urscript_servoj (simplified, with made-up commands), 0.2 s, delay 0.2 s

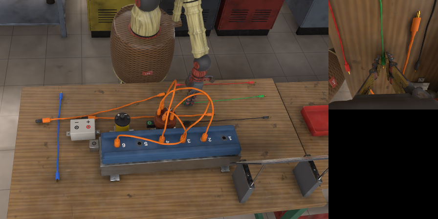R joints -22 0 62 85 -7 35 118, 480 162 841, 0 -7 -100, 100 0 0, 12. Torso joints 217. Base. Camera 1589 -351 2262, -59 21 -78, 20 97 11
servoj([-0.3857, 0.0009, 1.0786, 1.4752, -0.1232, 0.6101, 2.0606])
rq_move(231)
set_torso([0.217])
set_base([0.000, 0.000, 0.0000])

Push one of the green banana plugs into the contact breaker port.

servoj([-0.3808, -0.0261, 1.0689, 1.4929, -0.1142, 0.6213, 2.0476])
rq_move(255)
set_base([0.000, 0.000, 0.0001])
